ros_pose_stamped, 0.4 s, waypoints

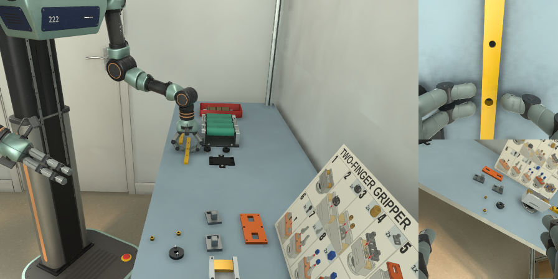R 387 -328 1003, 71 43 -56, 68 -60 41, 126, tips 0 -75 146, 12 74 147, -12 74 147. L 381 284 800, 2 1 -100, -89 -45 -3, 26, tips 0 22 129, 12 -21 130, -12 -21 131. Base. Camera 989 -798 1406, -39 83 -41, 90 44 3
right_pose: {position: {x: 0.3869, y: -0.3277, z: 1.0030}, orientation: {x: -0.763, y: -0.445, z: -0.469, w: 0.005}}
right_gripper: {position: 0.1261}
right_thumb: {thumb_x: 0.0000, thumb_y: -0.0749, thumb_z: 0.1456}
right_index: {index_x: 0.0115, index_y: 0.0736, index_z: 0.1467}
right_middle: {middle_x: -0.0115, middle_y: 0.0736, middle_z: 0.1467}
left_pose: {position: {x: 0.3808, y: 0.2844, z: 0.7998}, orientation: {x: -0.851, y: 0.525, z: -0.007, w: 0.013}}
left_gripper: {position: 0.0260}
left_thumb: {thumb_x: 0.0000, thumb_y: 0.0221, thumb_z: 0.1294}
left_index: {index_x: 0.0115, index_y: -0.0210, index_z: 0.1304}
left_middle: {middle_x: -0.0115, middle_y: -0.0210, middle_z: 0.1308}
base: {forward: 0.0000, left: 0.0000, turn_left: 0.000}

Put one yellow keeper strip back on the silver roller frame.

right_pose: {position: {x: 0.3868, y: -0.3266, z: 1.0035}, orientation: {x: -0.762, y: -0.445, z: -0.469, w: 0.004}}
left_pose: {position: {x: 0.3809, y: 0.2846, z: 0.7993}, orientation: {x: -0.851, y: 0.525, z: -0.007, w: 0.013}}
left_gripper: {position: 0.0130}
left_thumb: {thumb_x: 0.0000, thumb_y: 0.0158, thumb_z: 0.1293}
left_index: {index_x: 0.0115, index_y: -0.0129, index_z: 0.1305}
left_middle: {middle_x: -0.0115, middle_y: -0.0129, middle_z: 0.1308}
base: {forward: 0.0000, left: -0.0001, turn_left: 0.000}
